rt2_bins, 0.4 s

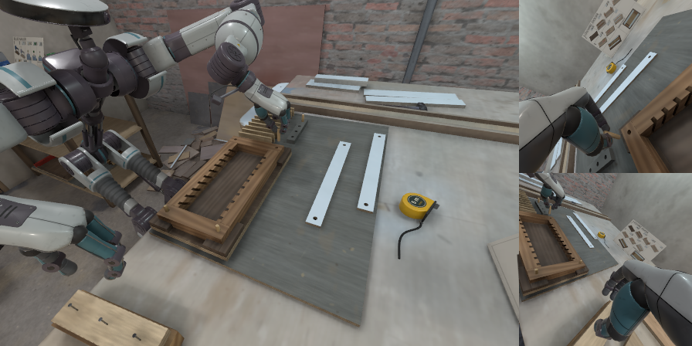R 656 -438 184, 0 0 -100, 86 51 0, 53, tips 21 21 153, 30 94 155, 6 95 155. L 738 148 124, 5 34 -94, -100 -1 -6, 0, tips 21 -45 153, 25 -70 155, 9 -56 78. Base. Camera 1013 -480 525, -38 66 -65, 89 44 -8

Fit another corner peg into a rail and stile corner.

0 128 128 128 128 128 128 142 128 128 128 128 128 128 128 128 128 127 110 122 129 120 128 255 128 128 128 128 128 128 128 128 128 128 128 128
